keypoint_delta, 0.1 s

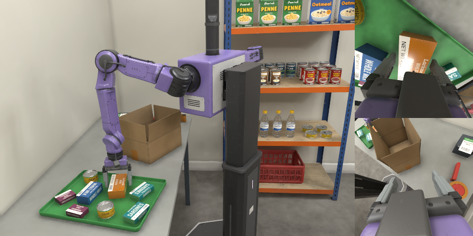R 11 478 1845, -58 67 -45, -61 0 79, 94. L -299 742 1192, 1 100 -7, 100 0 7, 94. Base. Camera 777, -2 35 94, 100 4 0

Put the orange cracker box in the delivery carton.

R500500500498500503503500496 L500501500495500500504500500
